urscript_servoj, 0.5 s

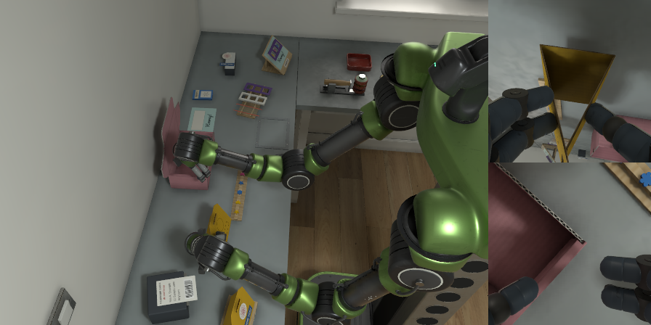R joints -7 34 80 -35 -94 -148, 658 -231 111, -20 -16 -97, -77 64 5, 43, tips 0 -31 130, 12 29 131, -12 29 131. L joints -8 13 105 26 -76 -154, 564 11 106, -11 -64 -76, 99 -4 -11, 22, tips 0 20 145, 12 -21 146, -12 -16 146. Torso joints 551. Base. Camera 372 678 1300, 9 -63 -77, -99 -13 -1
servoj([-0.1242, 0.5982, 1.4014, -0.6096, -1.6413, -2.5803]) # right
rq_move(169) # right
set_thumb([0.000, -0.031, 0.130]) # right
set_index([0.012, 0.029, 0.131]) # right
set_middle([-0.012, 0.029, 0.131]) # right
servoj([-0.1457, 0.2259, 1.8374, 0.4618, -1.3275, -2.6811]) # left
rq_move(211) # left
set_thumb([0.000, 0.020, 0.145]) # left
set_index([0.012, -0.021, 0.146]) # left
set_middle([-0.012, -0.016, 0.146]) # left
set_torso([0.551])
set_base([0.000, 0.000, 0.0000])

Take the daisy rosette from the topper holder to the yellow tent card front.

rq_move(168) # right
set_middle([-0.012, 0.029, 0.130]) # right
servoj([-0.2498, 0.2633, 1.8080, 0.4017, -1.2895, -2.5061]) # left
rq_move(241) # left
set_thumb([0.000, 0.010, 0.142]) # left
set_index([0.012, -0.012, 0.143]) # left
set_middle([-0.012, -0.008, 0.143]) # left
set_base([0.000, 0.000, 0.0001])
